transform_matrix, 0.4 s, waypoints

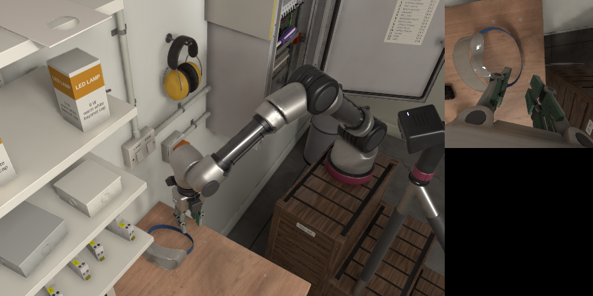R 517 542 113, 0 1 -100, -32 -95 -1, 40. Camera 2 1089 1106, 44 -59 -68, -78 -62 4
matrix: 0.946 -0.324 0.004 0.517 -0.324 -0.946 0.008 0.542 0.002 -0.009 -1.000 0.113; gripper: 0.040

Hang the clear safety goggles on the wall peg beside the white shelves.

matrix: 0.940 -0.342 0.006 0.516 -0.342 -0.940 0.008 0.539 0.003 -0.010 -1.000 0.025
